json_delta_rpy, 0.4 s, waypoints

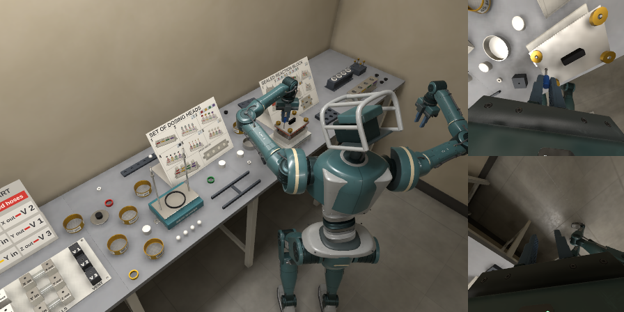R 455 -504 1022, 0 0 -100, -98 -20 0, 33. L 511 171 1010, -1 0 -100, -5 -100 0, 12. Base. Camera -837 471 2094, 71 -2 -71, -2 -100 0

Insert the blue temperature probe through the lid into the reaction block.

{"right": {"position": {"x": 0.1, "y": 0.0, "z": -0.2}, "rotation": {"roll": 0.0, "pitch": -0.1, "yaw": -0.1}}, "left": {"position": {"x": 0.1, "y": -0.5, "z": -10.6}, "grip": 0.07}, "base": {"forward": -0.2, "left": 0.1, "turn_left": 0.0}}
